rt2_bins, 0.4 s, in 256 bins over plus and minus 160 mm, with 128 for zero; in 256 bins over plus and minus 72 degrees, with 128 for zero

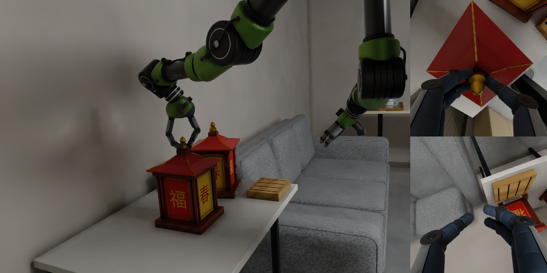R 248 -486 977, 65 -2 -76, 20 97 15, 16, tips 0 -17 145, 12 16 147, -12 16 147. L 619 -34 1063, 0 1 -100, -83 -55 -1, 18, tips 0 18 145, 12 -17 147, -12 -17 147. Base. Camera 36 901 1299, 46 -86 -19, -89 -46 -8

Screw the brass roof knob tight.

0 128 128 128 128 128 128 223 128 128 128 128 128 128 128 128 128 128 128 128 128 128 120 247 128 128 128 128 128 128 128 128 128 128 128 128
